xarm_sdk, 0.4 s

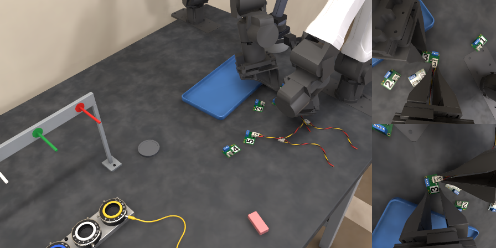R 177 150 16, 2 32 -95, 60 75 27, 24. L 172 190 24, -31 -41 -86, -78 63 -1, 9. Camera 871 606 652, -45 -56 -69, -74 67 -5
right.set_servo_cartesian([176.6, 149.9, 16.4, 164.3, -10.5, 144.3])
right.set_gripper_position(269)
left.set_servo_cartesian([172.2, 190.5, 24.1, -179.2, -30.9, -129.2])
left.set_gripper_position(100)

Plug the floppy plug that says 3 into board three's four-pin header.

right.set_servo_cartesian([176.5, 149.8, 16.4, 164.1, -10.6, 144.3])
right.set_gripper_position(156)
left.set_servo_cartesian([170.2, 187.9, 23.3, -179.2, -31.0, -129.3])
left.set_gripper_position(0)
